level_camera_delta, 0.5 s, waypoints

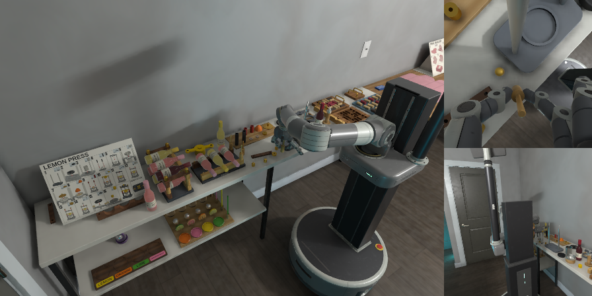R 350 1042 1336, 11 96 25, 95 -3 -32, 15, tips 0 -21 175, 30 105 172, 0 17 177, -30 110 168. Base. Camera 1906, -1 62 79, 100 1 0

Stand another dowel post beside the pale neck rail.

R437445422500463500485t500523490i500502499m500465482r500486507 B500500500
